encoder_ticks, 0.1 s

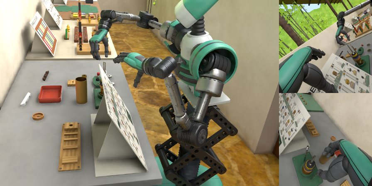R joints 107 64 -85 109 107 -63 9, 487 -148 1056, -16 19 -97, 77 64 0, 41, tips 16 19 125, 23 75 125, 6 75 125, -10 40 66, -21 39 59. L joints 29 27 25 129 92 -94 -20, 410 206 1118, 31 -52 -80, -41 69 -60, 96, tips 15 12 123, 21 -106 124, 4 -106 125, -13 -107 122, -28 -104 102. Torso joints 230. Base. Camera 584 1169 1536, -20 -86 -46, -98 19 7
3264,2778,1084,3284,3268,1330,2150,41,16,19,125,23,75,125,6,75,125,-10,40,66,-21,39,59,2382,2354,2336,3515,3094,980,1817,96,15,12,123,21,-106,124,4,-106,125,-13,-107,122,-28,-104,102,230,0,0,2048

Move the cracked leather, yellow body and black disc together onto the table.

3263,2759,1089,3308,3254,1347,2214,41,15,18,125,23,75,125,6,75,125,-10,40,66,-21,39,59,2383,2354,2335,3516,3094,980,1818,96,15,12,123,21,-106,124,4,-106,125,-13,-107,122,-28,-104,102,230,0,0,2048
